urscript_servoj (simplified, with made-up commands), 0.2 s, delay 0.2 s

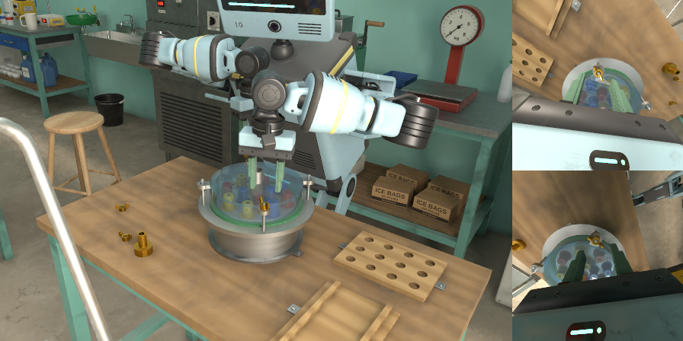R joints 138 4 -85 107 -67 89 28, 325 58 1072, 0 1 -100, -97 24 1, 46. L joints 129 45 -85 96 -79 103 -103, 516 246 1074, 0 -1 -100, 42 -91 1, 46. Torso joints 412. Base. Camera 1212 755 1522, -71 -55 -43, -62 79 1
right: servoj([2.4111, 0.0721, -1.4905, 1.8659, -1.1702, 1.5504, 0.4825])
right: rq_move(149)
left: servoj([2.2600, 0.7911, -1.4863, 1.6707, -1.3723, 1.7935, -1.8028])
left: rq_move(149)
set_torso([0.412])
set_base([0.000, 0.000, 0.0000])

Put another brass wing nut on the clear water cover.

right: servoj([2.4112, 0.0688, -1.4912, 1.8627, -1.1703, 1.5507, 0.4821])
left: servoj([2.2592, 0.7938, -1.4863, 1.6708, -1.3725, 1.7928, -1.8049])
set_base([0.001, 0.045, 0.0001])
